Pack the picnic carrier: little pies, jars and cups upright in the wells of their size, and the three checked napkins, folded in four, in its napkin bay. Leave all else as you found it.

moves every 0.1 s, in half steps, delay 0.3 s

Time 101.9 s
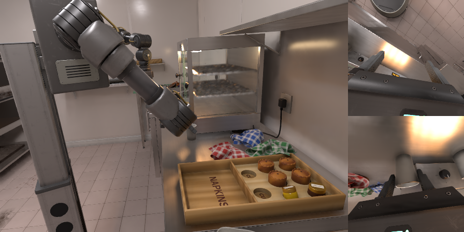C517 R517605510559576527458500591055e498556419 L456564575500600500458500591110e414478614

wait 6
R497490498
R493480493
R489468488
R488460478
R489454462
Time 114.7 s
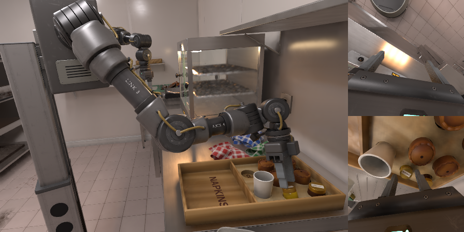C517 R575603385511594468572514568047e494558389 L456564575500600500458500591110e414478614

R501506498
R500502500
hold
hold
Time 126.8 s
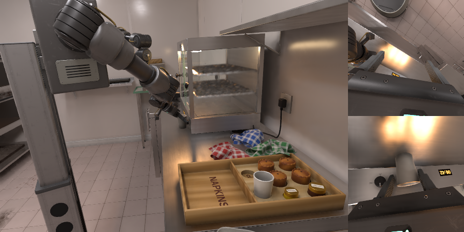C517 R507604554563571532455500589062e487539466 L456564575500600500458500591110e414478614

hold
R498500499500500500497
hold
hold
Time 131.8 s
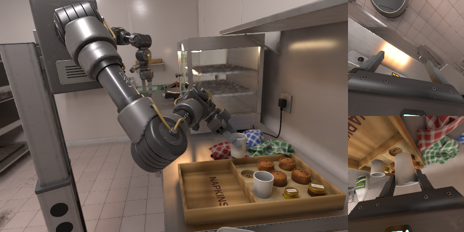C517 R553585421567571478532500595054e486553363 L456564575500600500458500591110e414478614

R506542494
R500536500
R497526501
R497514501
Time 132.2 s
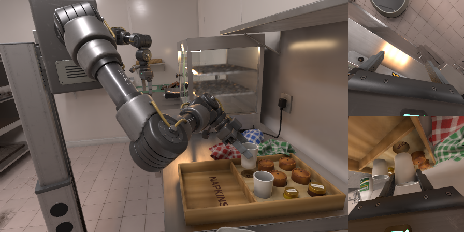C517 R558592413566571473538500593054e486551359 L456564575500600500458500591110e414478614

hold
hold
hold
hold
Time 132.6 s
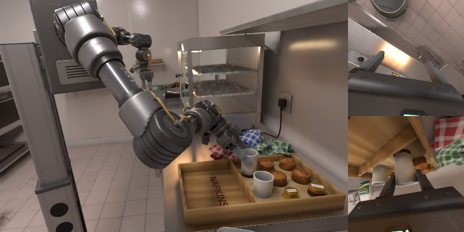C517 R558596414566571473537500593054e489549358 L456564575500600500458500591110e414478614

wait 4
R500510500
R501522498
R501528498
R500526500
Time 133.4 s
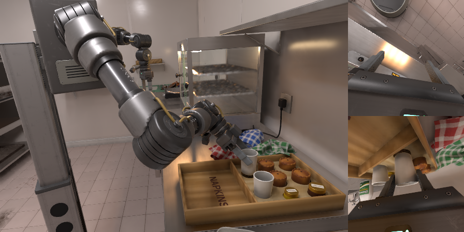C517 R558596414566571473537500593054e489549358 L456564575500600500458500591110e414478614

R500516500
hold
hold
hold
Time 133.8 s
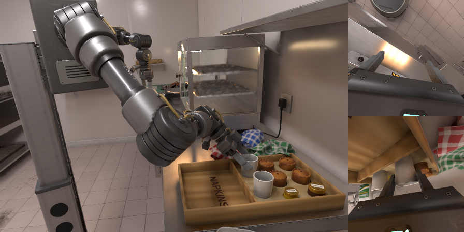C517 R558602414566571473537500593054e491547359 L456564575500600500458500591110e414478614

R499500502500500500510
hold
hold
hold
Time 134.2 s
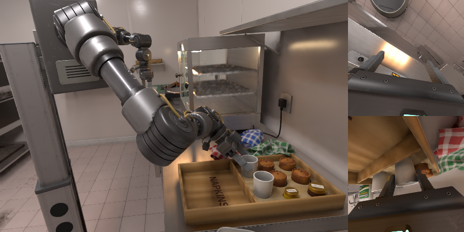C517 R558602413566571473537500593054e491547359 L456564575500600500458500591110e414478614

hold
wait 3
R496490499
R489478502
R482466505
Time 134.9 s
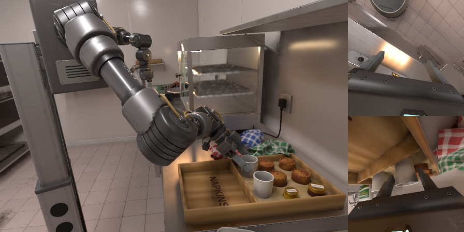C517 R558602414566571473537500593064e491547359 L456564575500600500458500591110e414478614

R478458507500500500503
R476454508
R476456508
R481464507
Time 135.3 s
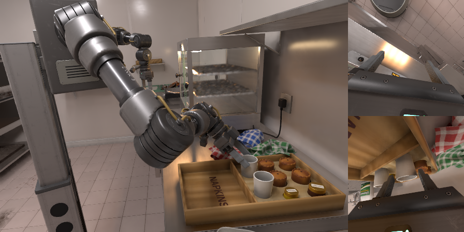C517 R555597414566571474537500593064e489548358 L456564575500600500458500591110e414478614

R488474504e488512504
R494486501e491510503
Re497504501
hold
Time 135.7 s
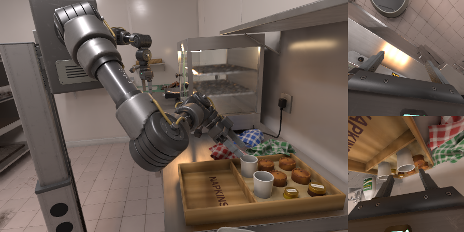C517 R551589416566571474537500593067e487550358 L456564575500600500458500591110e414478614

R500500500
hold
hold
hold
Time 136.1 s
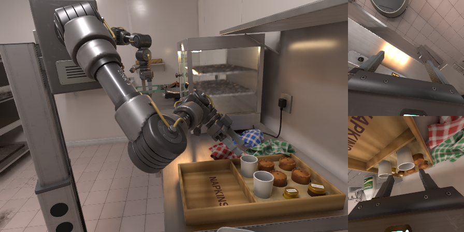C517 R551588416566571473537500593067e486551358 L456564575500600500458500591110e414478614

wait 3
R502500501
R505500503 B498500500
R508500505 B494500500
R513498506 B491500500
R516496508 B490500500
R522498510 B488500500
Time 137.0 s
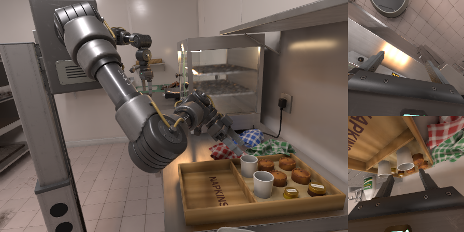C517 R551588416566571473537500593067e486551359 L456564575500600500458500591110e413478614

R526500512 B486500500
R527500513 B486500499
R527498510 B486500499
R527500510 B486500500
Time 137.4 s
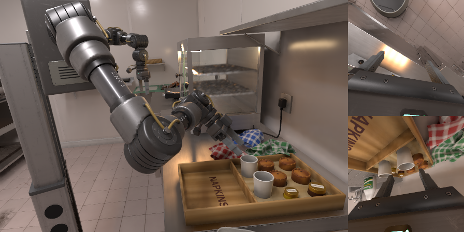C517 R550588416566571473537500593067e483552360 L451564573500600500458500591110e409478612

R523500513 B487500500
R520500510 B489500500
R516500508 B492500500
R513500506 B494500500
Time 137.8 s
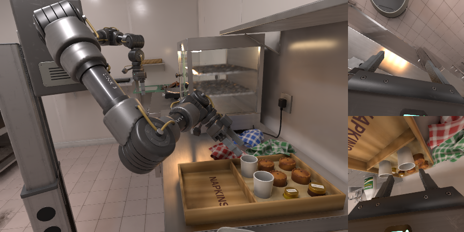C517 R550588416566571473538500593067e480553361 L445564570500600500458500591110e404478610

hold
R507500504
R504500505 B500500498
R505500508 L504500498 B499500496
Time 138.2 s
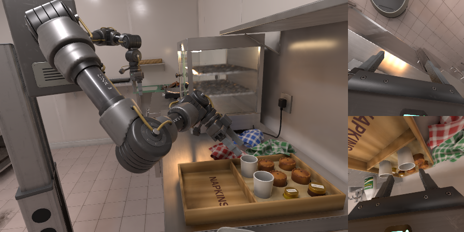C517 R550588416566571473538500593067e478553362 L442564569500600500458500591110e400478608

R502500508500498500500 L507500497500502500500 B499500494
R503500509 L506500494 B498500492
R506500513500498500500 L508500495500502500500 B498500490
R509500520500496500500 L509498494500502500500 B497500488
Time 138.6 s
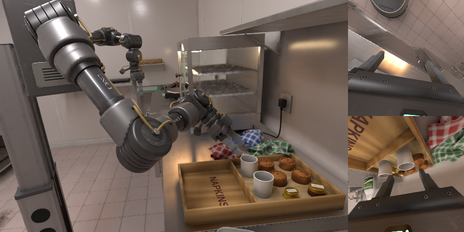C517 R551588416565571473538500592067e478553362 L443564568500600500459500591110e401478608

R510500525 L508498495 B497500486
R510500530500496500500 L507500497500502500500 B497500485
R512500535502494501500 L506500497 B497500484
R516500541502492501500 L506500497 B496500482
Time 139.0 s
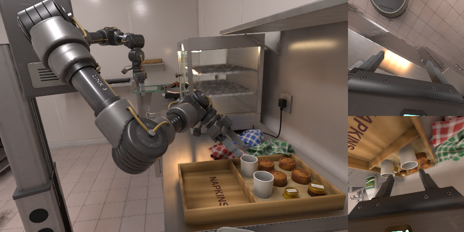C517 R550588413565571472539500592067e476553361 L448564564500600500464500593110e407478606

R516500541500494500500 L505500496500502500500 B496500480
R517498545500492500500 L505500496 B496500479
R518500548500492500500 L505500496 B496500479
R520500554500492500500 B495500478
